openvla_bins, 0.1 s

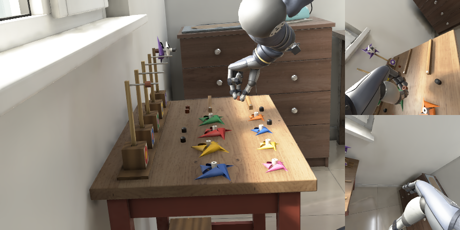R 374 -518 1525, 8 95 29, -76 -13 64, 96, tips 15 -12 123, 21 106 124, 4 106 125, -13 107 122, -28 104 102. L 204 -59 1276, -19 94 27, 61 33 -72, 6, tips 15 -36 124, 23 -57 126, 7 -56 126, -10 -41 60, -21 -40 54. Base. Camera 393, -8 -95 -29

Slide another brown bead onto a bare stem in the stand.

128 128 128 128 128 128 255 128 128 128 128 128 128 128 128 128 128 128 128 128 128 128 120 124 117 127 126 142 0 128 128 128 128 128 128 128 128 128 128 128 128 128 128 128 128 128 128
